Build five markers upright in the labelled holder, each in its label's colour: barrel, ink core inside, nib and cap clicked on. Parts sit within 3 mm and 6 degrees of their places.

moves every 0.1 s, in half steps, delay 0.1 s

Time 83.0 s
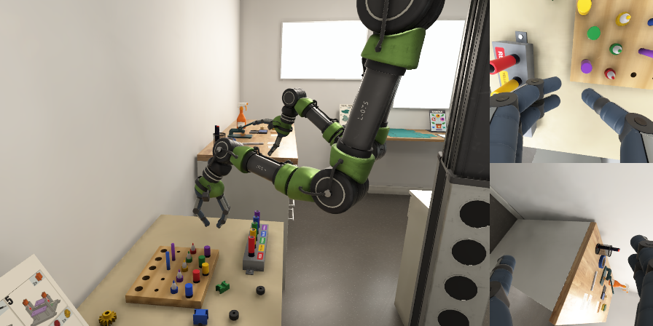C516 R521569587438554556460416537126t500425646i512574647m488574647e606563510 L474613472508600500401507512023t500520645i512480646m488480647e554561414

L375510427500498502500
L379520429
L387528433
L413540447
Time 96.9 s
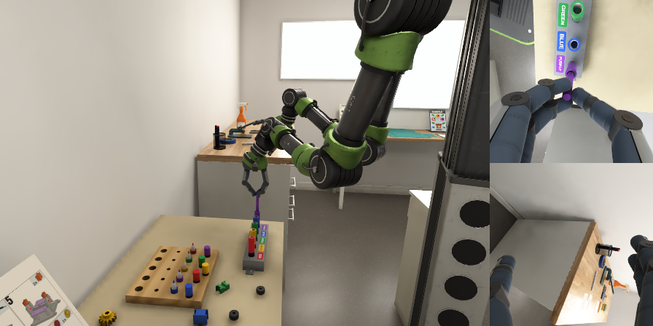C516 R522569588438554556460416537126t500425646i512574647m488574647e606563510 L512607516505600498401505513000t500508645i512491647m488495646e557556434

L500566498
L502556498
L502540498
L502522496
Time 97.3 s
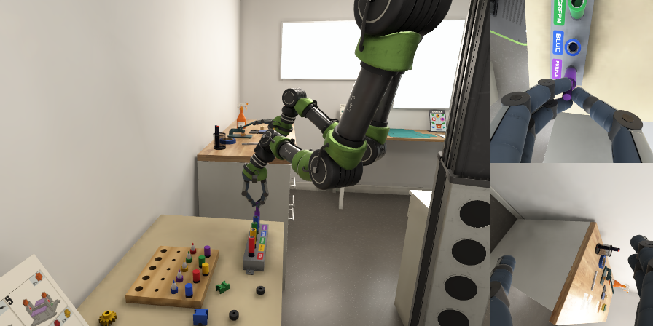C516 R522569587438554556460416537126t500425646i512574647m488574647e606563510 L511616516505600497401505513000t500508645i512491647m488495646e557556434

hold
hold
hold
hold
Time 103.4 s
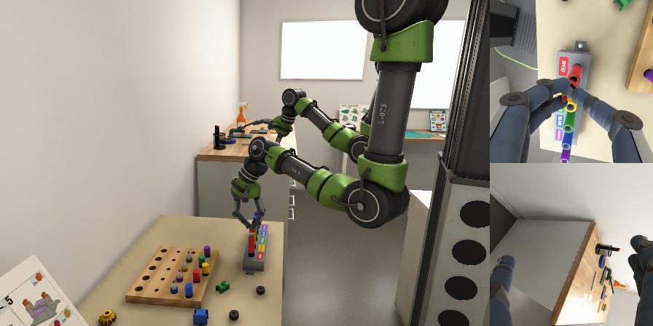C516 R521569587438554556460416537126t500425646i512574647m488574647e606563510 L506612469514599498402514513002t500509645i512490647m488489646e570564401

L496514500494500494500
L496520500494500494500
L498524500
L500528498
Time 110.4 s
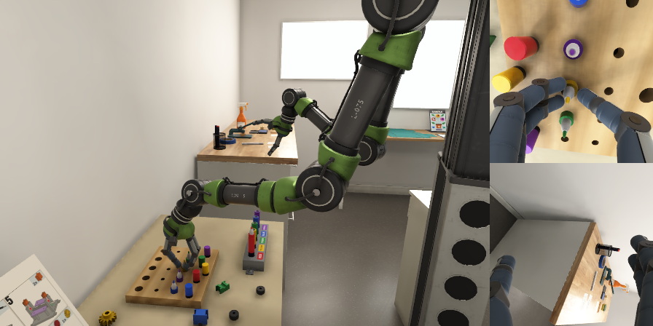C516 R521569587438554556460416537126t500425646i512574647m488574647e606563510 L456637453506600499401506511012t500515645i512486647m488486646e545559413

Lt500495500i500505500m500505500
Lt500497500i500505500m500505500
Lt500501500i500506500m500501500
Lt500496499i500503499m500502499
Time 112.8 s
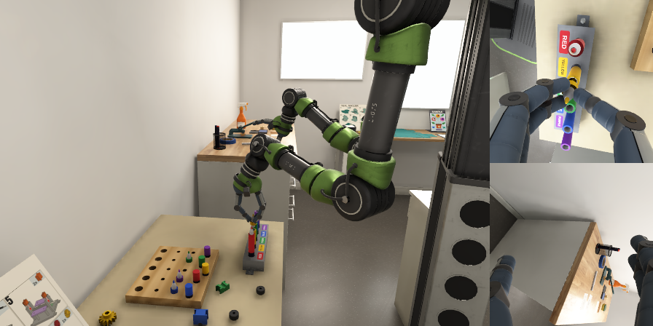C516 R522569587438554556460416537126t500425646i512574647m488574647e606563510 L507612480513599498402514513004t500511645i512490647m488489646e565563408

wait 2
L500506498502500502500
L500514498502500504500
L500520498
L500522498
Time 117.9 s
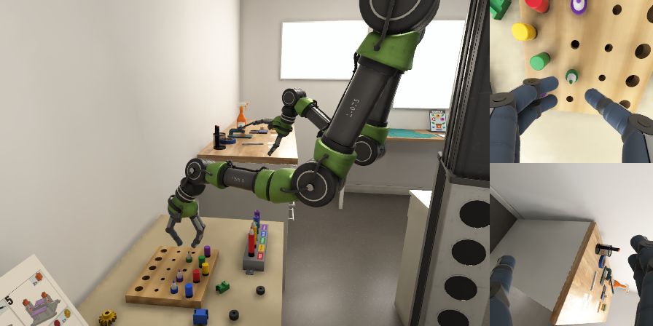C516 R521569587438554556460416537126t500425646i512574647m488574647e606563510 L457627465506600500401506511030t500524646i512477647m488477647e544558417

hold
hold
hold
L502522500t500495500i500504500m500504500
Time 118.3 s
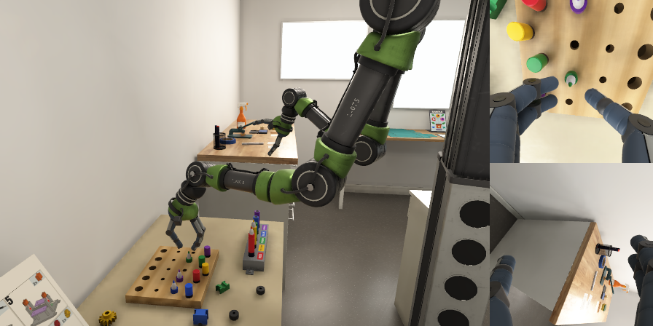C516 R522569587438554556460416537126t500425646i512574647m488574647e606563510 L457627465506600500401506511030t500524646i512477647m488477647e544558417

L502544500i500505500m500505500
L502554500t500495500i500505500
L502546500t500494500i500505500m500505500
L502528498t500495500i500505500m500505500
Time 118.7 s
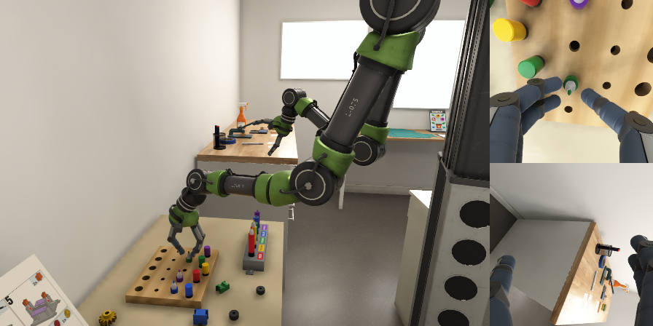C516 R521569587438554556460416537126t500425646i512574647m488574647e606563510 L457634465506600500401506511021t500519646i512482647m488481647e543558418

L502514498t500495500i500505500m500505500
Lt500494500i500505500m500505500
Lt500495500i500505500m500505500
Lt500494500i500505500m500505500
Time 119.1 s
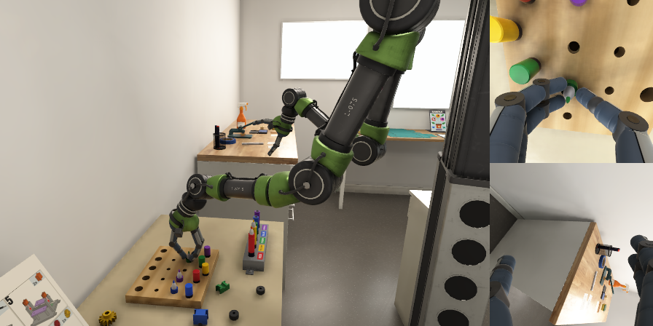C516 R522569587438554556460416537126t500425646i512574647m488574647e606563510 L457637465506600500401506511008t500513646i512487647m488488647e542558418

Lt500500499i500501500m500505500
Lt500501499i500500499m500505500
Lt500497499i500503499m500501500
L502488498t500493498i500505498m500501499
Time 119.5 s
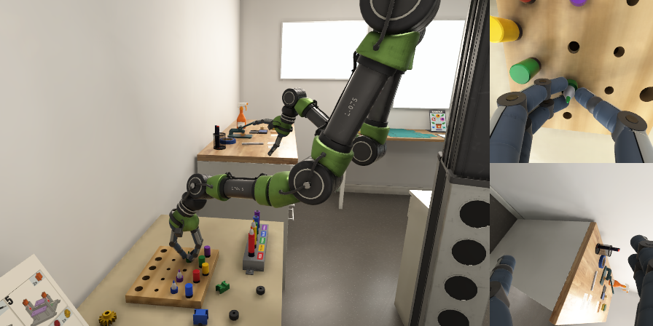C516 R522569587438554556460416537126t500425646i512574647m488574647e606563510 L457637465506600500401506511006t500513646i512488647m488492647e542558418

L502464498
L508434502t500495499i500504499m500502499
L516406508t500496499
L536398518498500498500
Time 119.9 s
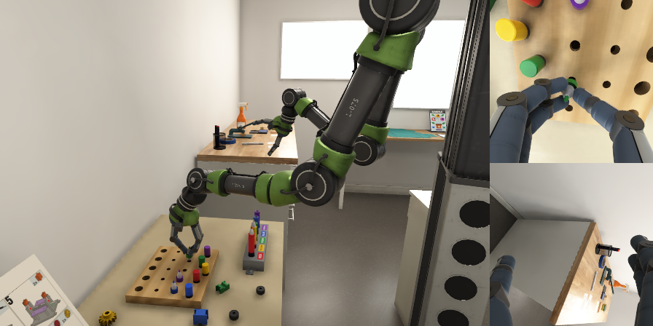C516 R521569587438554556460416537126t500425646i512574647m488574647e606563510 L457630465506600500401506511004t500510646i512487647m488491647e543558418

L562404531498500496500i500506498
L584424543t500496498m500503499
L599444551500502494500t500495498
L607466555500502494500
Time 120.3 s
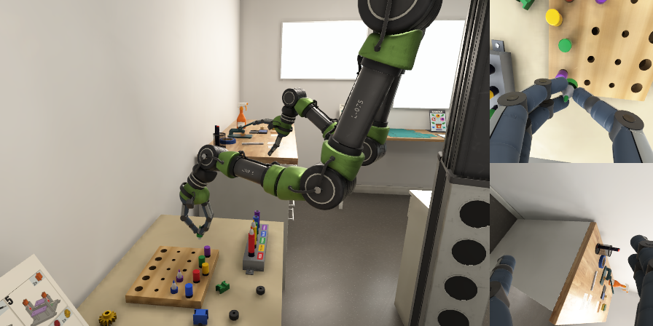C516 R522569587438554556460416537126t500425646i512574647m488574647e606563510 L469615472507600499401507512002t500509645i512487647m488492646e551560416

L613480557500502492500
L615490559
L615496559500500494500
L613498559500500494500
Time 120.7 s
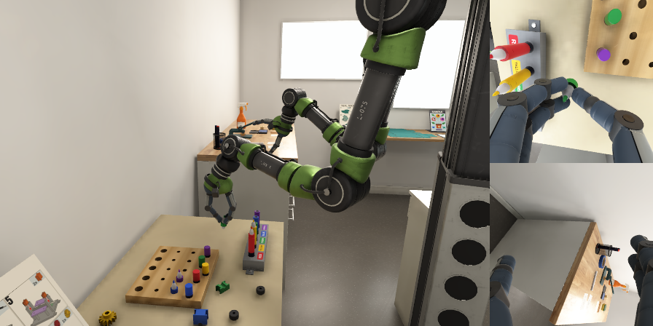C516 R522569587438554556460416537126t500425646i512574647m488574647e606563510 L486612480510599499401510512002t500509645i512487647m488492646e555561416

L611498557500502494500
L601500551500502494500
L584500543
L560500529
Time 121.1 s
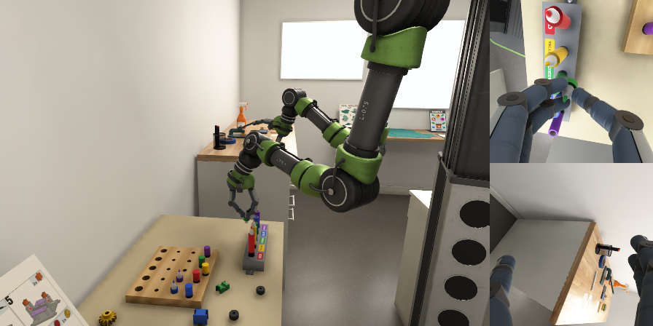C516 R522569587438554556460416537126t500425646i512574647m488574647e606563510 L505612491513599499402513513002t500509645i512487647m488492646e560562416

hold
L514498504
L504498500
hold
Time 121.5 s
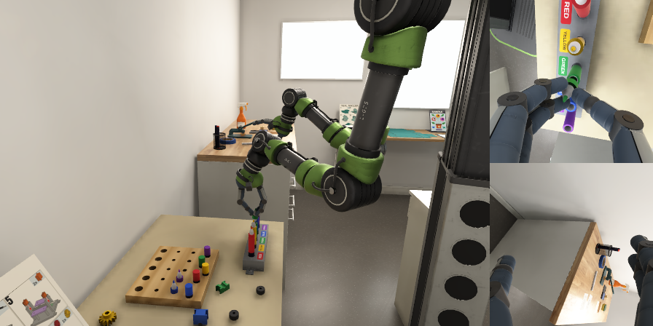C516 R521569587438554556460416537126t500425646i512574647m488574647e606563510 L509612493514599499402514513002t500509645i512487647m488492646e561562416

hold
L498506498504500494500
L496512498508500490500
L496518498
L498520498
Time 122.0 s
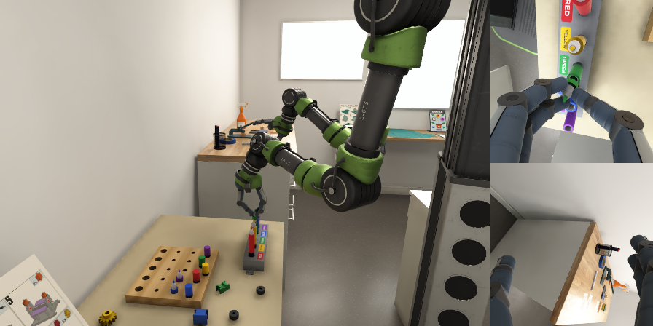C516 R522569587438554556460416537126t500425646i512574647m488574647e606563510 L508613493517599501402516514002t500509645i512487647m488492646e561562416

L500526498
L502532498502500500500
L502534498
L502536496
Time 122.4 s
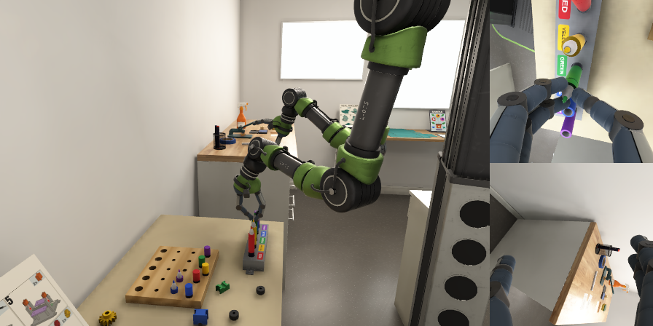C516 R522568587438554556460416537126t500425646i512574647m488574647e606562510 L508617493518598503402517514002t500508645i512487647m488492646e561562416

L502536494
L504532494
L504516492
L506500492
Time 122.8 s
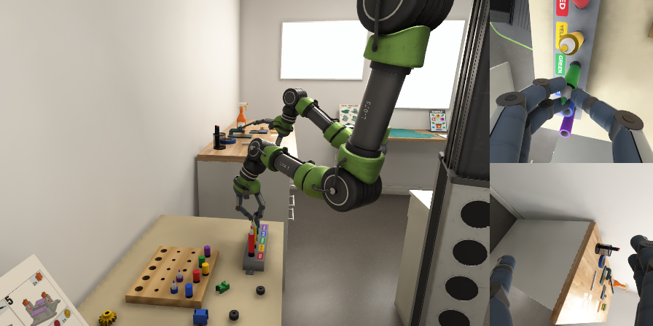C516 R522569587438554556460416537126t500425646i512574647m488574647e606562510 L508618493518598504402517514001t500507644i512486648m488492645e560562416

L504496492
hold
L504498496
hold
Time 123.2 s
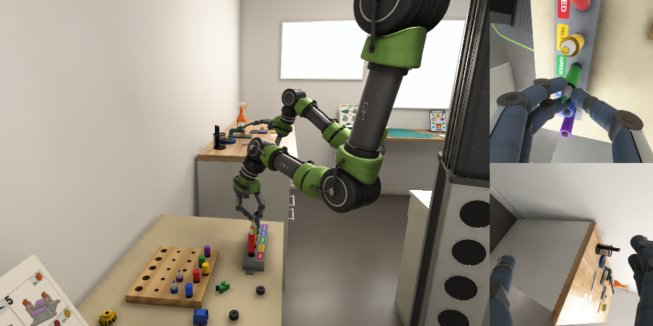C516 R521569588438554556460416537126t500425646i512574647m488574647e606563510 L508617493518598503403518514001t500508645i512486648m488493645e561562415

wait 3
Lt500498500i500503499
Lt500499500i500499500
Lt500502500i500498500m500498500
Lt500503500i500497500m500497500
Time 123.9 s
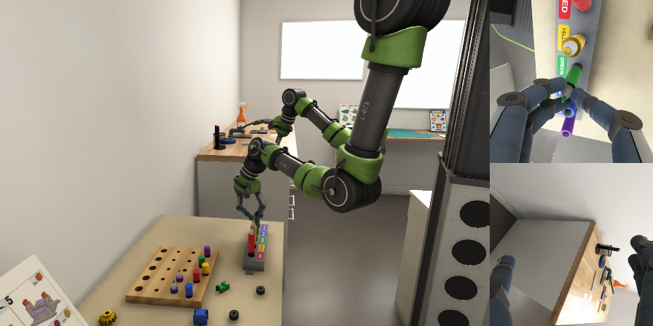C516 R522569587438554556460416537126t500425646i512574647m488574647e606563510 L508617493518598503402517514002t500508645i512485648m488492646e561562415

Lt500505500i500496500m500496500
Lt500510500i500493499m500490500
Lt500513501i500489499m500484501
Li500493499m500485501
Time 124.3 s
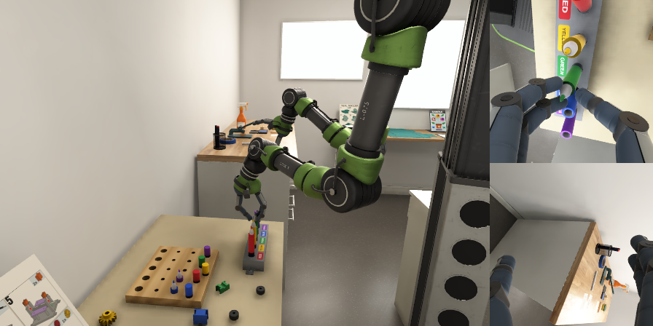C516 R522569587438554556460416537126t500425646i512574647m488574647e606563510 L508617493518598503402517514014t500515645i512481647m488487646e561562415

Li500498499m500492500
Lt500503500m500498500
Lm500501500
Li500501500
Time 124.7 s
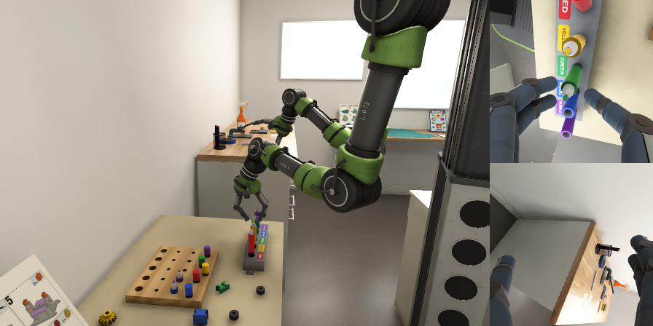C516 R522569587438554556460416537126t500425646i512574647m488574647e606563510 L508617493518598503402517514030t500524646i512476646m488476646e561562415

L500484498
L502460498
L490440484
L470438460
L445450431500494500500
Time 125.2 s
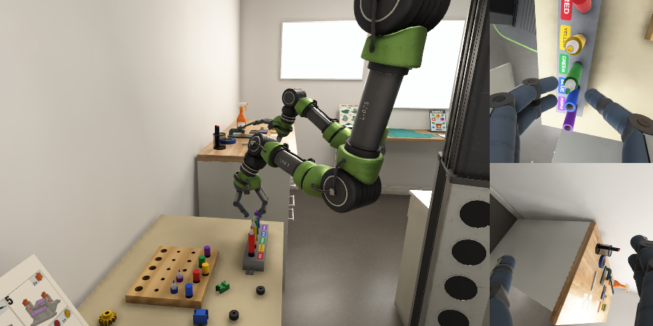C516 R522569587438554556460416537126t500425646i512574647m488574647e606563510 L508612493518598503402517514030t500524646i512477646m488477646e561562415

L425468409498486502500
L415484397496478504500
L411492391496472504500
L409496391496468506500
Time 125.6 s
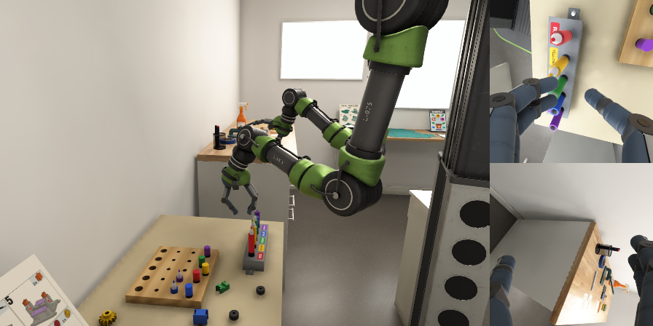C516 R522569587438554556460416537126t500425646i512574647m488574647e606563510 L495606478517599503402516506030t500524646i512477646m488477646e560563411

L409498391496468506500
L411500391494466508500
L411502389494466508500
L411508389494466506500
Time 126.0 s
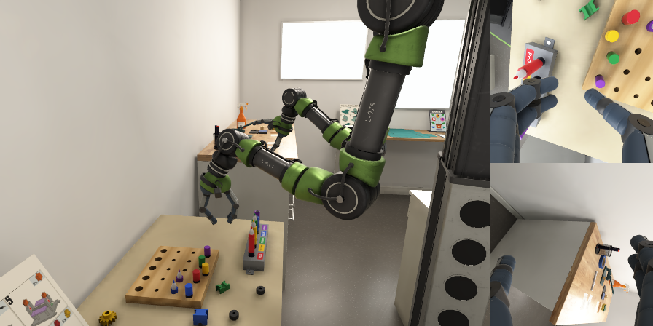C516 R522569587438554556460416537126t500425646i512574647m488574647e606563510 L480606460513599504402513487030t500524646i512477646m488477646e558563409

L411514391496466506500
L411526393496466506500
L415540395496466508500
L423558405496468508500
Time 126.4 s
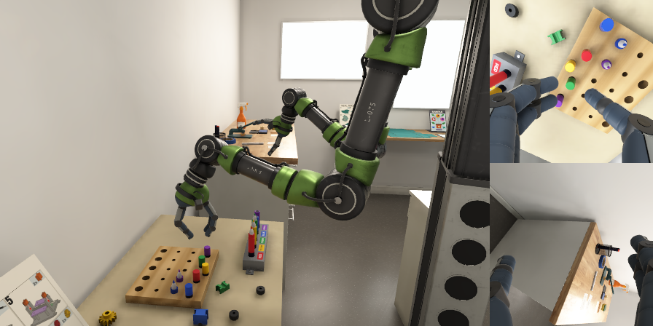C516 R521569587438554556460416537126t500425646i512574647m488574647e606563510 L467608445510599504405511470030t500524646i512477646m488477646e554562409

L435576419496470506500
L453586439496478504500
L470582464
L486564482
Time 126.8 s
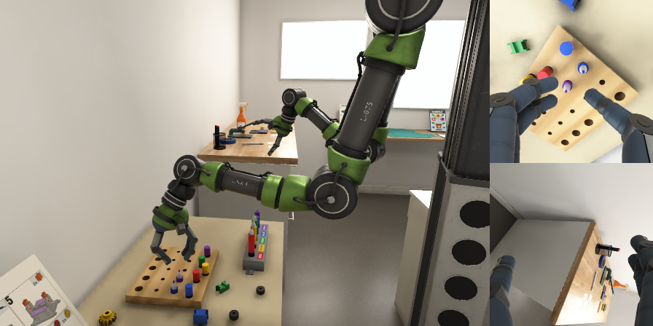C516 R521569587438554556460416537126t500425646i512574647m488574647e606563510 L455619431507600504411508454030t500524646i512477646m488477646e549561408

L496536492
hold
L502504498
hold
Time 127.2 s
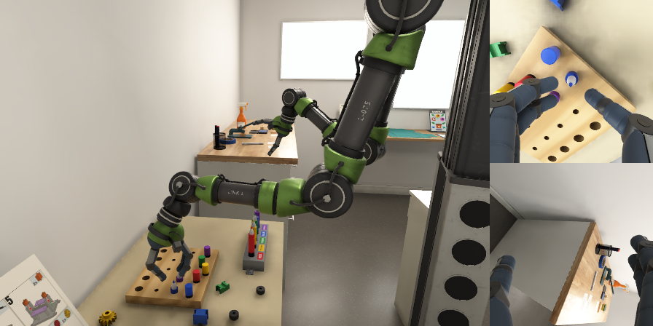C516 R521569587438554556460416537126t500425646i512574647m488574647e606563510 L453627428506600503412507452030t500524646i512477646m488477646e547561408

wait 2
L502498500
hold
L502498502
hold
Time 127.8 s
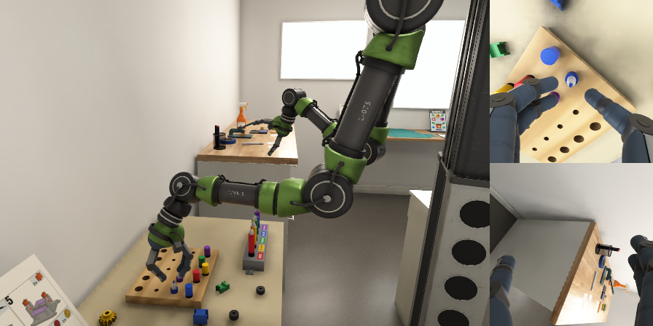C516 R521569587438554556460416537126t500425646i512574647m488574647e606563510 L453628429506600503412507452030t500524646i512477646m488477646e547561408

hold
hold
L502520498500498502500t500495500i500504500m500504500
L502542498i500505500
L502552498t500495500m500505500
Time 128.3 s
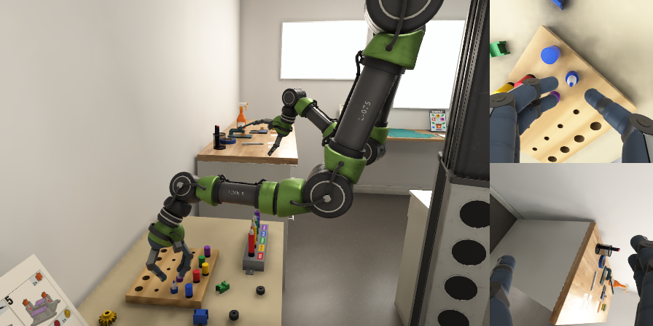C516 R521569587438554556460416537126t500425646i512574647m488574647e606563510 L453628429506600503412506452029t500523646i512478646m488477646e547561408

L500546500t500494500i500505500m500505500
L500530500t500495500i500505500m500505500
Lt500495500i500505500m500505500
Lt500494500i500505500m500505500
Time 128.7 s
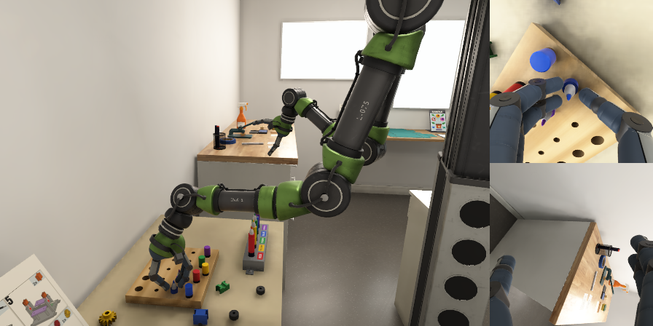C516 R521569587438554556460416537126t500425646i512574647m488574647e606563510 L453636429505600503413506452014t500516646i512484646m488484646e546560409

Lt500495500i500505500m500505500
Lt500494500i500505500m500505500
Lt500499500i500501500m500505500
Li500500499m500505500
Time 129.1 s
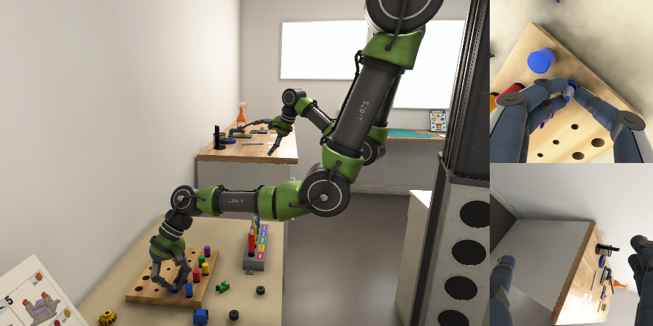C516 R521569587438554556460416537126t500425646i512574647m488574647e606563510 L453637429505600503413506452006t500511646i512488647m488489647e546560409

Lt500496498i500503499m500501499
Lt500493497i500505498m500502498
Lt500494498i500504499m500501499
L502500498t500496499m500502499
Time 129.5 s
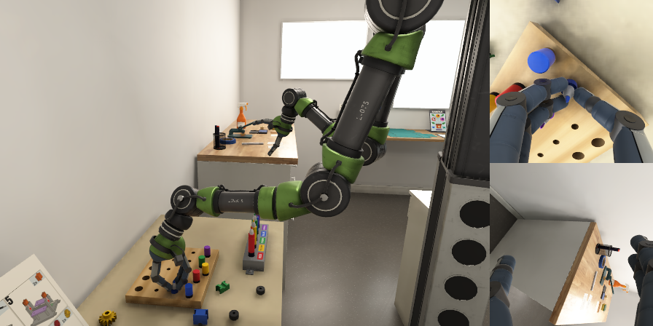C516 R521569587438554556460416537126t500425646i512574647m488574647e606563510 L453637429505600503413506452004t500510646i512487647m488490647e546560409

hold
hold
L502476498
L504448500i500505498m500503499
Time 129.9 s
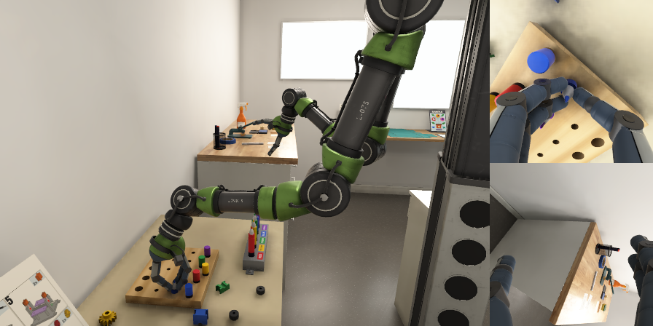C516 R521569587438554556460416537126t500425646i512574647m488574647e606563510 L453636429505600503413506452004t500510646i512487647m488490647e546560409

L510412510t500496498i500506498
L520390522500502500500
L538386544500506500500t500495498
L551396567500512498500
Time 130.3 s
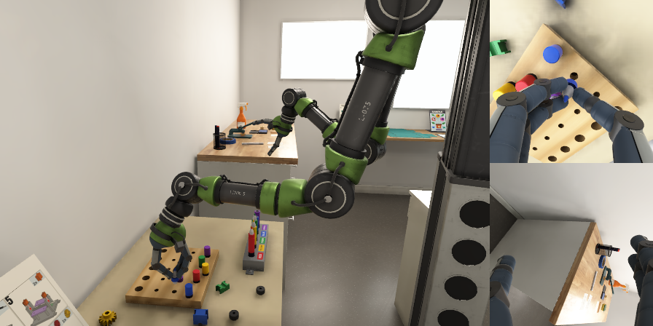C516 R521569587438554556460416537126t500425646i512574647m488574647e606563510 L455623431505600503412505452004t500510645i512487647m488490647e549561408

L567418585500520496500
L575438597500526496500t500496499
L581456603500530496500
L583468607502530496500
